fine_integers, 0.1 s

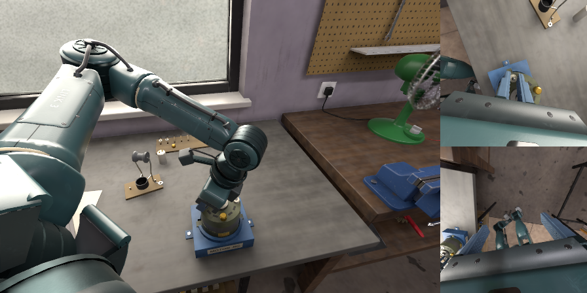R 351 -261 284, 1 0 -100, -37 -93 0, 110. L 320 240 134, -10 41 -91, 97 24 0, 15. Base. Camera 101 48 525, 66 44 -61, 55 -83 0
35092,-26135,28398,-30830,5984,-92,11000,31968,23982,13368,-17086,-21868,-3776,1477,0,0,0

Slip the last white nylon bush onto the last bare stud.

35089,-26130,28401,-30830,5982,-92,11000,31976,23983,13106,-17089,-21880,-3782,0,5,-3,-2
